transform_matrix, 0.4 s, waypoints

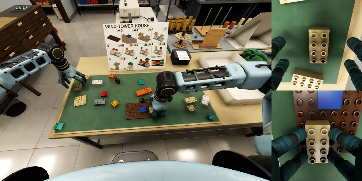R 348 -125 42, 3 0 -100, 100 1 3, 24, tips 19 -19 130, 19 22 131, -19 22 131, -19 -19 131. L 547 332 54, 1 0 -100, -4 100 0, 83, tips 19 49 131, 19 -50 131, -19 -50 132, -19 51 132. Base. Head -4 54. Camera 127 -4 532, 58 -4 -81, -7 -100 0
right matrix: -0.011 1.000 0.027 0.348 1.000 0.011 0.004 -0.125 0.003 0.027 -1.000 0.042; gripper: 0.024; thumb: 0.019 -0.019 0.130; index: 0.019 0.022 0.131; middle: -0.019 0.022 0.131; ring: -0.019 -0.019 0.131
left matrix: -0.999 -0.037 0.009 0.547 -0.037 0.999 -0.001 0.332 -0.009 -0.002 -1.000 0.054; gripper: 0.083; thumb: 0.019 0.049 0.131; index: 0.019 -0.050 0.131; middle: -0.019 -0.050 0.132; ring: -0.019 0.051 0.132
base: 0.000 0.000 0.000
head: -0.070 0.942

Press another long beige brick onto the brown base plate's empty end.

right matrix: -0.012 1.000 0.027 0.349 1.000 0.012 0.004 -0.125 0.004 0.027 -1.000 0.039; gripper: 0.010; thumb: 0.019 0.009 0.116; index: 0.019 -0.024 0.098; middle: -0.019 -0.025 0.097; ring: -0.019 0.025 0.100
left matrix: -0.999 -0.037 -0.001 0.547 -0.037 0.999 -0.001 0.334 0.001 -0.001 -1.000 0.052; gripper: 0.049; thumb: 0.019 0.029 0.131; index: 0.019 -0.033 0.131; middle: -0.019 -0.033 0.132; ring: -0.019 0.033 0.132
